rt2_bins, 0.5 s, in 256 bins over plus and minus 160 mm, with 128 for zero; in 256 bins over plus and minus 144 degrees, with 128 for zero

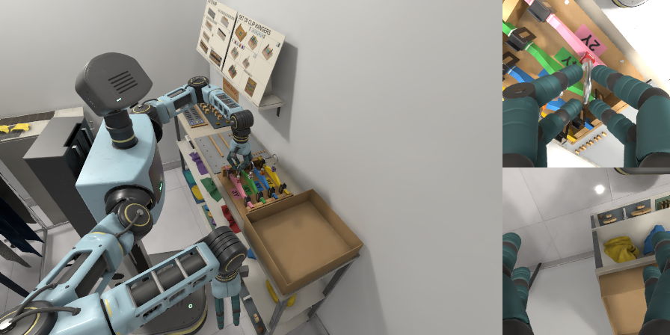R 290 -376 214, 0 0 -100, 0 100 0, 112, tips 19 -66 131, 19 66 131, -19 66 131, -19 -66 131. L 416 139 181, 0 0 -100, -86 50 0, 7, tips 19 12 130, 19 -11 131, -19 -12 131, -19 11 131. Base. Camera 260 -618 874, 20 71 -67, 98 -20 7

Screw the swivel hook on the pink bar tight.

0 128 128 128 128 128 128 0 128 128 128 128 128 128 128 128 128 128 128 128 128 128 135 128 128 180 224 128 130 128 128 126 128 128 127 128 128 131 128 128 128 128
